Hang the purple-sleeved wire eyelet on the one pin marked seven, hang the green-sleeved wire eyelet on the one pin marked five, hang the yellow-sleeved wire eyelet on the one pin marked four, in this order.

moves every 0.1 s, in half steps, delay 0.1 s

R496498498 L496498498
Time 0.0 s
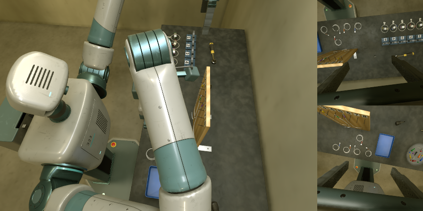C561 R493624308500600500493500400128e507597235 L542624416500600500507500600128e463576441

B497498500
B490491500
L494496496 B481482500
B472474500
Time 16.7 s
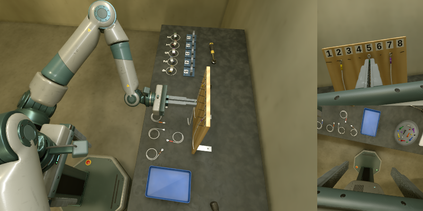C561 R444624269500600500493500400128e458597196 L534666343599499488488500401004e440612410

L500496496
hold
hold
hold
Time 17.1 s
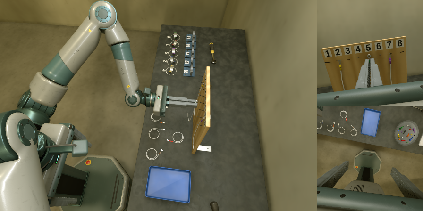C561 R444624269500600500493500400128e458597196 L535666343599499488488500401004e440611410

hold
hold
hold
L500500498
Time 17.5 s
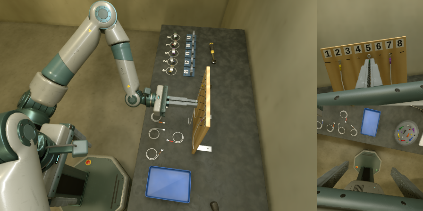C561 R444624269500600500493500400128e458597196 L535666343599499488488500401004e440611410

L504502498
L510504496
L514504496
L518506494
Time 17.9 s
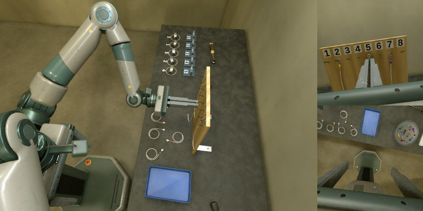C561 R444624269500600500493500400128e458597196 L537667343599499488488500401004e442612409

L520506494
L518506496
L514504496
L508502498
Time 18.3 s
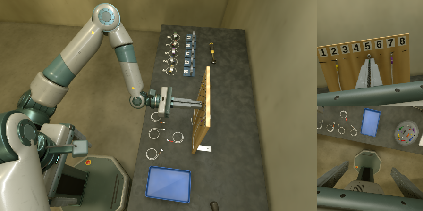C561 R444624269500600500493500400128e458597196 L540669343599499488488500401004e444613408

hold
hold
hold
hold
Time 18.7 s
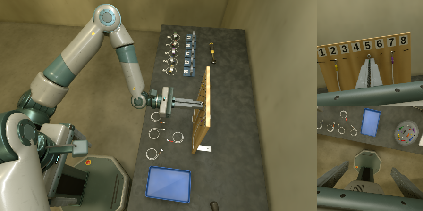C561 R444624269500600500493500400128e458597196 L541669343599499488488500401004e444613407

hold
hold
hold
hold
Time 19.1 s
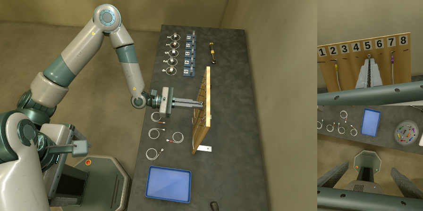C561 R444624269500600500493500400128e458597196 L541669343599499488488500401004e444613407

hold
hold
L498498498502500500514
hold
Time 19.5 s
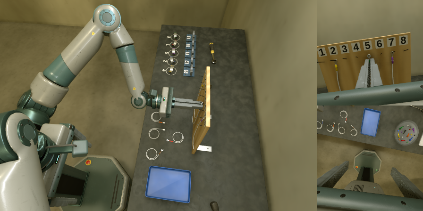C561 R444624269500600500493500400128e458597196 L541669343599499488488500401005e444613407

hold
L498498498500500500500
L496496498
L488496498
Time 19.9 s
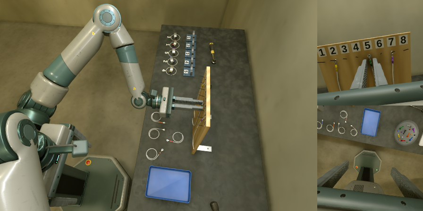C561 R444624269500600500493500400128e458597196 L541669343599500487487500401018e444613407

L480496500
L476498510
L476498524
L482498544
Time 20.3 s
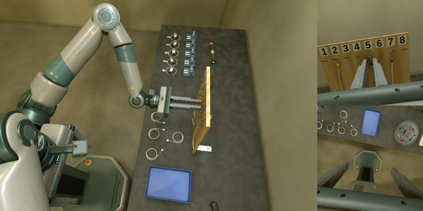C561 R444624269500600500493500400128e458597196 L538669344599500487488500401018e442613410

L488498560
L496500572
L504500580
L512500578
